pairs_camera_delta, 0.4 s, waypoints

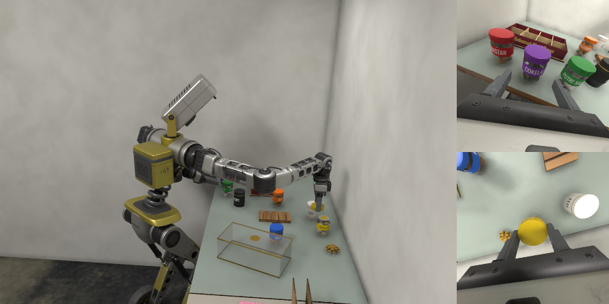R 387 232 1679, -2 94 35, 16 -34 93, 55. L -73 151 2125, 92 28 27, 16 35 -92, 84. Base. Camera 938, 2 -94 -35

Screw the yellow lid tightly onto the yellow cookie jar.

R: position x=+7 y=+6 z=+2 rotation rx=-0.1 ry=-1.8 rz=-1.0 grip=-10 | L: position x=+0 y=+0 z=+0 | base forward=+0 left=+0 turn_left=+0.0
